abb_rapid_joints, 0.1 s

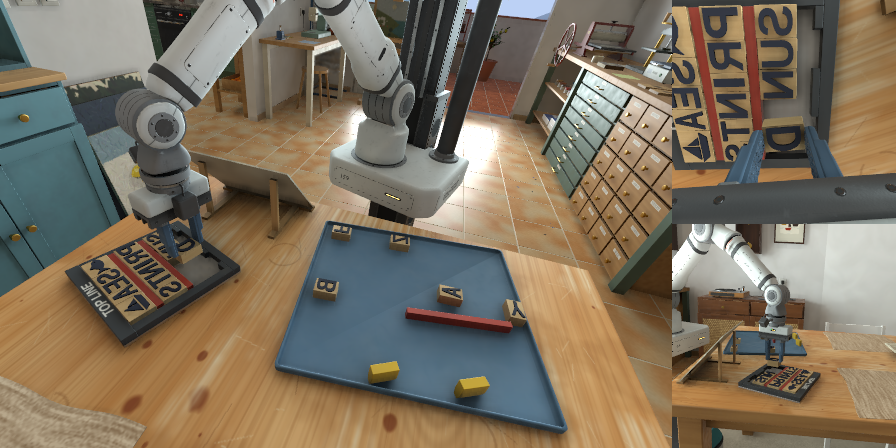R joints 7 41 90 0 49 82, 649 -71 72, 0 0 -100, -100 -3 0, 41. Torso joints 422. Base. Camera 865 386 460, -68 -43 -59, -58 81 8
MoveAbsJ [6.7,41.3,90.2,-0.4,48.7,82.0], vmax, fine, tool0;
g_MoveTo 40.7;
Set_torso [421.6];
Set_base [0.0,0.0,0.0];

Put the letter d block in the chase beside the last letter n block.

MoveAbsJ [8.0,42.4,89.4,-0.3,48.5,84.2], vmax, fine, tool0;
g_MoveTo 30.8;
